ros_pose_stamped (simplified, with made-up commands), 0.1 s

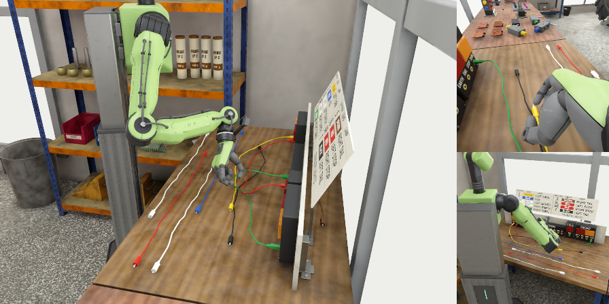R 309 -459 84, 43 -31 -85, -75 -65 -14, 13, tips 18 27 106, 17 67 108, 6 43 74, -10 40 66. Base. Camera 118 -1478 697, 14 89 -44, 99 -16 0
pose: {position: {x: 0.3087, y: -0.4593, z: 0.0837}, orientation: {x: 0.866, y: -0.416, z: 0.273, w: 0.049}}
gripper: {position: 0.0132}
thumb: {thumb_x: 0.0176, thumb_y: 0.0269, thumb_z: 0.1065}
index: {index_x: 0.0173, index_y: 0.0668, index_z: 0.1082}
middle: {middle_x: 0.0064, middle_y: 0.0433, middle_z: 0.0740}
ring: {ring_x: -0.0098, ring_y: 0.0402, ring_z: 0.0658}
base: {forward: 0.0000, left: 0.0000, turn_left: 0.000}

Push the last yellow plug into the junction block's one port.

pose: {position: {x: 0.3091, y: -0.4593, z: 0.0837}, orientation: {x: 0.866, y: -0.416, z: 0.272, w: 0.049}}
gripper: {position: 0.0133}
thumb: {thumb_x: 0.0176, thumb_y: 0.0268, thumb_z: 0.1065}
index: {index_x: 0.0172, index_y: 0.0668, index_z: 0.1081}
middle: {middle_x: 0.0064, middle_y: 0.0433, middle_z: 0.0741}
ring: {ring_x: -0.0099, ring_y: 0.0404, ring_z: 0.0657}
base: {forward: -0.0010, left: 0.0000, turn_left: -0.039}
